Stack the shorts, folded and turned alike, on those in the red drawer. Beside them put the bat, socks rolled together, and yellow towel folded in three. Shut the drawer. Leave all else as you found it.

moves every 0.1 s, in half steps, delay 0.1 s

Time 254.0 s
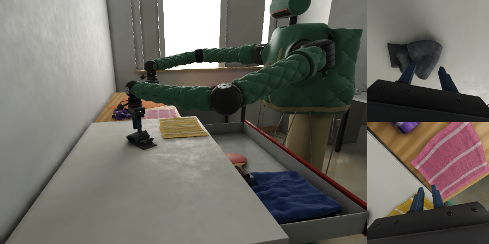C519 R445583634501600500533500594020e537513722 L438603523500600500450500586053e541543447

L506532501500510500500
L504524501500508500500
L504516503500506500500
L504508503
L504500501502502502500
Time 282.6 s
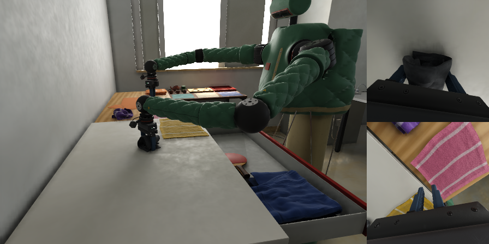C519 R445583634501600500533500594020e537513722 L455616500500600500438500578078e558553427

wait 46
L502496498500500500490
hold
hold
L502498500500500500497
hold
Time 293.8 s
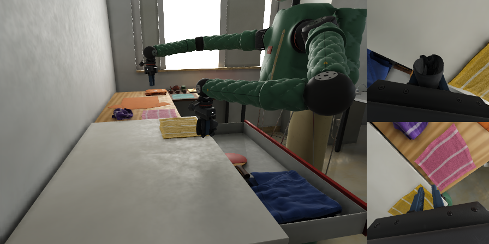C519 R445561634500600500533500594020e537490722 L526598497500600500457500590028e599530395

L573516496500508500500
L575518499500508500500
L573518498500508500500e532498486
L573520500502508500500e532498488
L575522501500508500500e532500488
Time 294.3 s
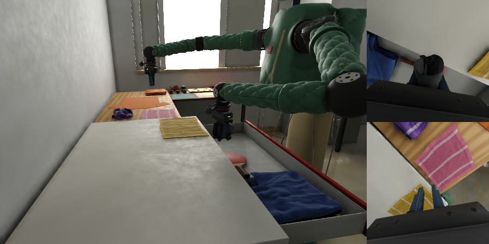C519 R445561634500600500533500594020e536490722 L546603497500600500464500593028e611530391

L575526501500508498500
L572524502500506498500
L574524503500506500500
L574526503500506500500
R502496500 L572526504502506500500
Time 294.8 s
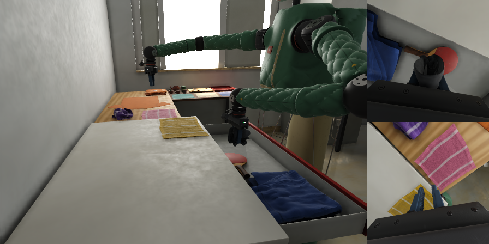C519 R445561634500600500533499594020e536490722 L565610497500600500470500595028e621530387

L572524506504506501500
L572524506508506503500e538494489
L574526509510506503500
L572528508512506502500
L569530510512506502500
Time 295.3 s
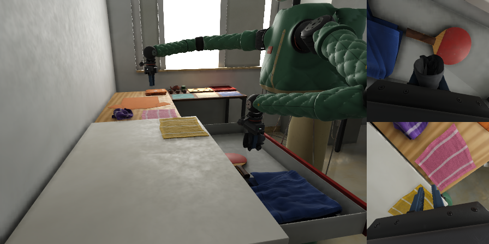C519 R445561634500600500533499594020e536490721 L583617499499600505475495597028e632530385

L567536510512504502500
L559542509510502501500
L546546507
L534546505
L520540503
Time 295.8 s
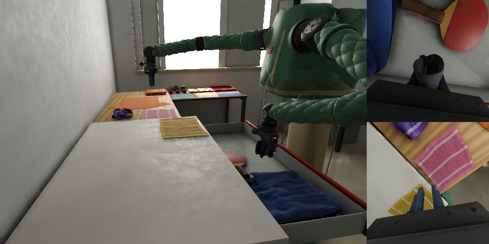C519 R446560634500600500533499594020e536490721 L599628501498599513478487597028e643530383

L514536502
L510526501e489510505
L508518501
L502508500
L502502502
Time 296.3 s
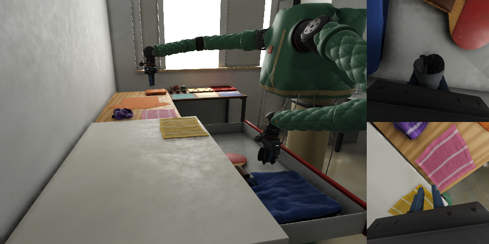C519 R445560634500600500533499594020e536490721 L603637501498599513478487597028e643534385

hold
hold
L502498500
L502502498
L502508498
L504510501
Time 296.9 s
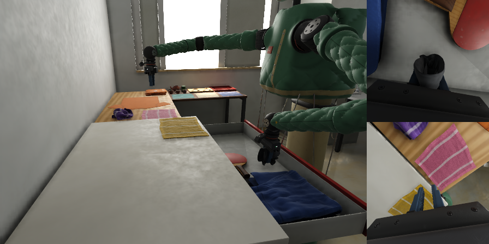C519 R445561634500600500533499594020e536490721 L603638501498599513478487597028e643534385

L504510501498502500500
L502510498
L502510498498500502500
L504510501
L504510501498500500500
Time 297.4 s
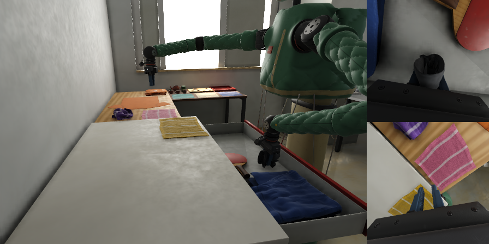C519 R445561634500600500533499594020e536490721 L603641501498599512478488597028e642536386

L502508498
L502508498498500500500
L504510501
L504508501
hold
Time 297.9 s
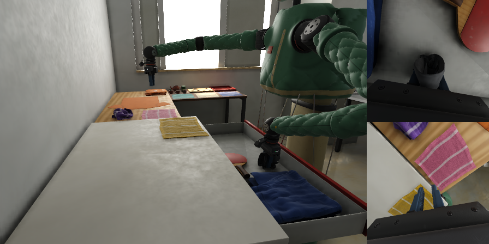C519 R445561634500600500533499594020e536490721 L603644501498599511478489597028e642538386

hold
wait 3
L502498502
L500500502
hold
L502498500
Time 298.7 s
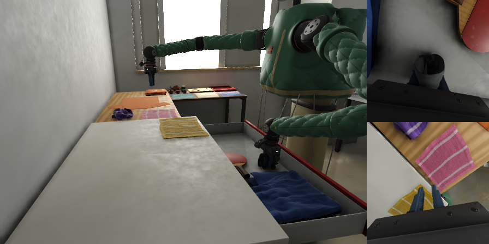C519 R445561634500600500533499594020e536490721 L603645501498599510478489597028e642539387

hold
L502498500500500500517
L502496500
L502492502500500500534
L502490502
L502494500500500500524
L502496500
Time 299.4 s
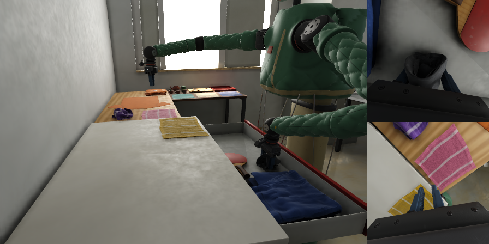C519 R445561634500600500533499594020e536490721 L604644501498599511478489597062e642538387

L502496500500500500517
hold
L502494500
L502490502
L502482500
